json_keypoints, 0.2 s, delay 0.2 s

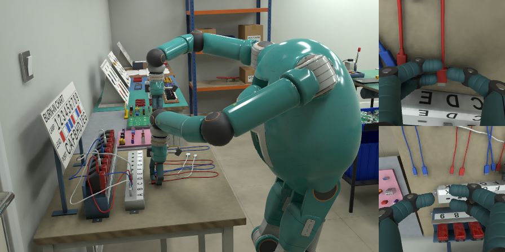R 477 -207 179, 3 1 -100, 3 100 1, 19, tips 0 -18 130, 12 17 131, -12 18 131. L 500 34 0, 12 1 -99, -13 99 0, 7, tips 0 14 129, 12 -7 129, -12 -13 130. Base. Camera 513 1313 587, -10 -95 -29, -99 12 -4
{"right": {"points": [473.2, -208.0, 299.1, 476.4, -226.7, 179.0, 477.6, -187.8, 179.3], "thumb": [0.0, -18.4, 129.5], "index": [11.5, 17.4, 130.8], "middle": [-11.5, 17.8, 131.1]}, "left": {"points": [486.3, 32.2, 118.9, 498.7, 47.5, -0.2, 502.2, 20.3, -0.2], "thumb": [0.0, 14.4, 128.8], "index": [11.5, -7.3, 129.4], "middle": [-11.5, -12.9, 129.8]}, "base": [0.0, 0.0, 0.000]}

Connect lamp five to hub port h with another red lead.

{"right": {"points": [473.4, -208.0, 299.0, 476.6, -226.6, 178.9, 477.8, -187.9, 179.2], "thumb": [0.0, -18.1, 129.6], "index": [11.5, 16.9, 131.0], "middle": [-11.5, 18.2, 131.1]}, "left": {"points": [484.2, 36.9, 130.0, 496.9, 48.5, 10.8, 499.5, 28.7, 10.9], "thumb": [0.0, 0.6, 120.9], "index": [11.5, 3.1, 123.7], "middle": [-11.5, -1.9, 124.4]}, "base": [0.0, -0.1, 0.000]}
